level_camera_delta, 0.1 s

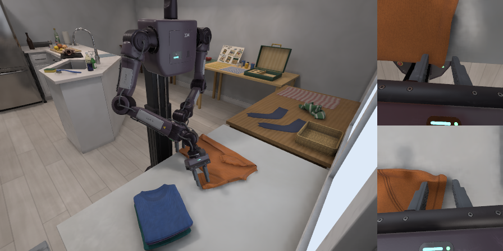R 83 662 606, 29 82 -50, -86 0 -51, 42. L -32 664 858, 1 100 0, -71 1 -71, 40. Base. Camera 691, 1 51 86, 100 -2 0

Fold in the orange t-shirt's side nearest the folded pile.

R502512498500500500500 L499513500500500500500 B500500500
